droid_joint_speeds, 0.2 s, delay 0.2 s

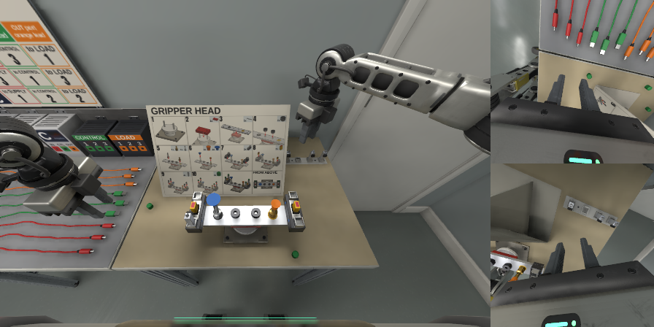R joints 86 36 -86 80 -93 92 9, 523 -197 1027, 0 0 -100, 56 -83 0, 31. L joints 87 90 -97 130 -96 82 131, 301 350 992, 0 0 -100, 100 1 0, 29. Torso joints 490. Base. Head 0 49. Camera 118 0 1360, 66 0 -75, 0 -100 0

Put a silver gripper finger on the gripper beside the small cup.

[-0.22, -0.15, -0.04, -0.76, -0.11, -0.27, 0.37, 0.72, 0.00, 0.00, 0.00, 0.00, 0.00, 0.00, 0.00, 0.74, 0.000, 0.000, 0.000, 0.00, 0.00, 0.00]
